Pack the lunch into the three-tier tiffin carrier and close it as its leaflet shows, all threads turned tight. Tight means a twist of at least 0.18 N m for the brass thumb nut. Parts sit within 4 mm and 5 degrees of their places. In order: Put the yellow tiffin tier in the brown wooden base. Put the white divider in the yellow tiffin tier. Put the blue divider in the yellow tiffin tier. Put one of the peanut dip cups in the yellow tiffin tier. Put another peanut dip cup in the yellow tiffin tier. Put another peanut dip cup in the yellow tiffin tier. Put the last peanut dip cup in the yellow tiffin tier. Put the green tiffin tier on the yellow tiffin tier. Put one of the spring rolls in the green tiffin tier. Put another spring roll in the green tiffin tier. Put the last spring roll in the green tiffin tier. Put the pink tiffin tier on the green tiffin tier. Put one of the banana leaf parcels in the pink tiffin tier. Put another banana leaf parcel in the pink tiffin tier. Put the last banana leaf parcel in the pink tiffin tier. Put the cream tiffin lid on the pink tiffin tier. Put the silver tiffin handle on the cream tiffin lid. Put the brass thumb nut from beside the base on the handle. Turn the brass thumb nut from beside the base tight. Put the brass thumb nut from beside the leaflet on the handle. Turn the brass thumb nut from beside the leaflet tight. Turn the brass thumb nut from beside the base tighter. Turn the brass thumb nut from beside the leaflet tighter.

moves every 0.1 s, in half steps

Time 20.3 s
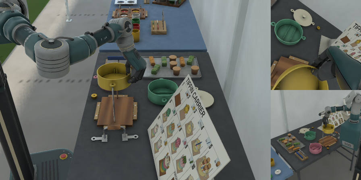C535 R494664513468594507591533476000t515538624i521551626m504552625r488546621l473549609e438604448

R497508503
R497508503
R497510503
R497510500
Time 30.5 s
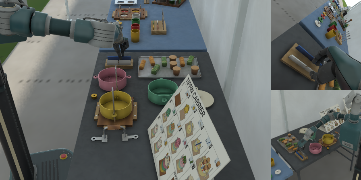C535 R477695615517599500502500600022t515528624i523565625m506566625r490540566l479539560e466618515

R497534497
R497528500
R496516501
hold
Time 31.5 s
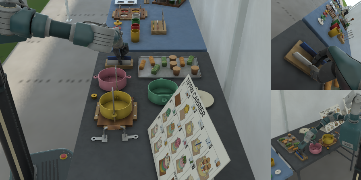C535 R477701615517599500502500600016t515532624i523562625m506562625r490540566l479539560e466622515

Rt500503500i500496500m500496500
Rt500503500m500496500
Ri500496500m500496500
Rt500503500i500496500m500496500
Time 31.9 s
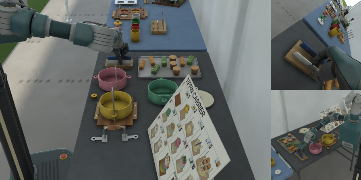C535 R477701615517599500502500600009t515535624i523559625m506558625r490540566l479539560e466622515

Rt500503500i500496500m500496500
Rt500503500i500496500m500496500
Rt500503500i500496500m500496500
Rt499503500i500496500m500496500
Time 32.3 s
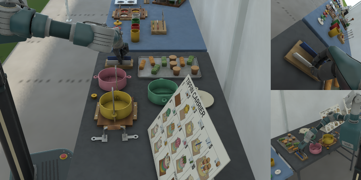C535 R477701615517599500502500600002t516537624i524554625m506554625r490540566l479539560e466622515

Rt499500500i500498500m501500500
Rt500505498i500499499m500498498r500500499l500500499
Rt501510496i499497498m500497497r500500497l500500497
Rt502513495i499496498m499495497l501500497
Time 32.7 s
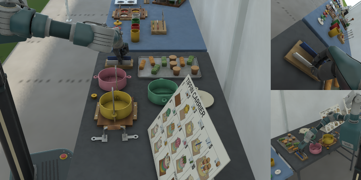C535 R477701615517599500502500600000t515539624i524554625m507553625r490540565l478539558e466622515

Rt501511496i499495498r500500497
R497492500t501510497m499494498r500500497l501501498
R498478501l501501498
R498464501r500500497l500500498e507472502
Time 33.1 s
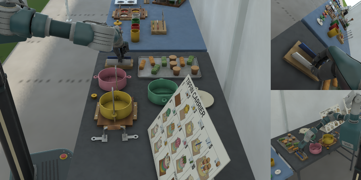C535 R478698615517599500502500600000t515539624i524553625m506553625r490540561l479540555e466621515

R497454503500502500500r500500497l500500498
R497440503498508501500
R497420503500516503500i498495498r500501497l500501498
R500402503501520502500
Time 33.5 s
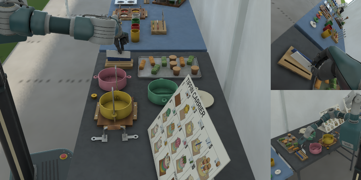C535 R477684615516599499510500599000t515539624i523554625m506553625r490541558l479540553e467613513

R498394501501522502500e506442492
R498390501501524502500r500501498l500501498
R498388501501524502500
R499392493500526503500
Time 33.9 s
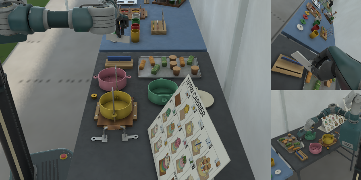C535 R477660614514599497527499596000t515539624i523554625m506553625r490542556l478542551e468601511

R499394480500528503500r499502499e497438484
R498402460501530502500
R496412443500530500500
R498430423498530501500
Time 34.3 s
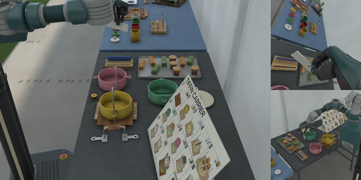C535 R477640604512599495548499588000t515539624i523554625m506553625r490543556l478542551e467589504

R497446410500530503500e482466426
R497464400500530503500e477476417
R497480395498528501500e473490413
R496492393498524501500e466496408
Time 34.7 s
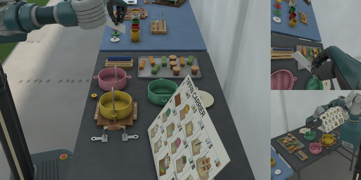C535 R477634582509599493565499576000t515539624i523554625m506553625r490543556l478542551e462584486

R496498393498524501500
R496500393496524501500
R497500392496522501500
R497500392498522501500
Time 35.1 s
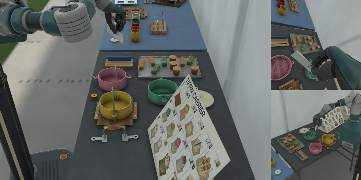C535 R477634558507599491577500563000t515539624i523554625m506553625r490543556l478542551e453585467

R497500392498524501500
R496506393497524500500e431518422
R496514396497526500500e427518426
R497528400497528500500
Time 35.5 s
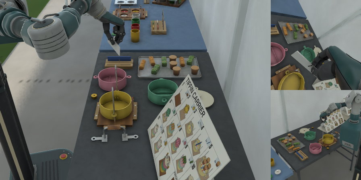C535 R477636535505599489588501547000t515539624i523554625m506553625r490543556l478542551e438589449

R496544406497530500500
R495560420496530501500
R497568437496528498500
R497576456496526498500
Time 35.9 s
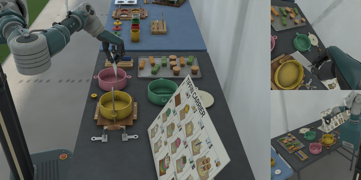C535 R477649519503599486596501527000t515539624i523554625m506553625r490543556l478542551e427596440

R497582469496524498500
R497586481496522498500
R498588491499522498500
R497588497499520498500e528518518
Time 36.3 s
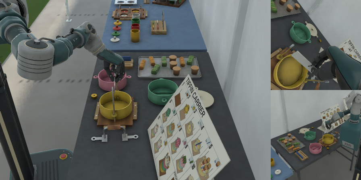C535 R477668515500599485599501511000t515539624i523554625m506553625r490543556l478542551e428601441

R497586500497518497500e534520524
R497574503497516497500e532520522
R496558501499512498500
R496534501499508498500
